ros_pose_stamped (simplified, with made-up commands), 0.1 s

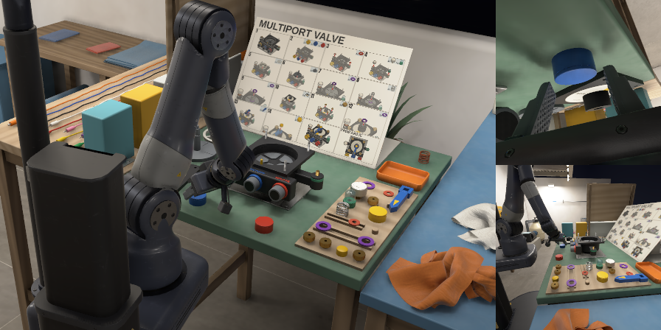R 375 16 34, 40 58 -71, -82 57 0, 56. Base. Camera -908 -519 870, 84 27 -48, 32 -95 4
pose: {position: {x: 0.3753, y: 0.0163, z: 0.0342}, orientation: {x: -0.430, y: 0.818, z: 0.178, w: 0.339}}
gripper: {position: 0.0557}
base: {forward: 0.0000, left: 0.0000, turn_left: 0.000}

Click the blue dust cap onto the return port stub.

pose: {position: {x: 0.3747, y: 0.0164, z: 0.0166}, orientation: {x: -0.429, y: 0.818, z: 0.177, w: 0.339}}
base: {forward: 0.0002, left: 0.0000, turn_left: 0.000}
